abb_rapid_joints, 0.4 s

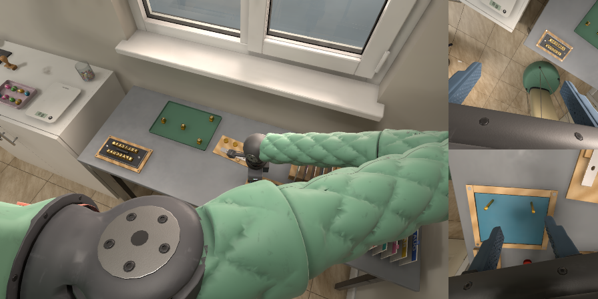R joints 72 69 -120 122 55 -56 -23, 479 -378 874, 0 0 -100, 100 -2 0, 57. L joints 114 69 -100 112 102 -98 43, 678 424 1416, 0 0 -100, 0 -100 0, 110. Torso joints 915. Base. Camera 46 -337 1783, 51 7 -85, 7 -100 -4
T_ROB_R: MoveAbsJ [72.3,68.9,-119.9,122.2,54.7,-56.3,-22.7], vmax, fine, tool0;
T_ROB_R: g_MoveTo 57.4;
T_ROB_L: MoveAbsJ [114.1,69.0,-100.5,111.9,102.3,-97.8,43.0], vmax, fine, tool0;
T_ROB_L: g_MoveTo 110.0;
Set_torso [914.8];
Set_base [0.0,0.0,0.0];

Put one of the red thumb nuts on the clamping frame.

T_ROB_R: MoveAbsJ [70.9,80.0,-119.3,119.0,58.1,-51.2,-24.9], vmax, fine, tool0;
T_ROB_L: MoveAbsJ [114.1,68.9,-100.5,111.8,102.3,-97.8,43.0], vmax, fine, tool0;
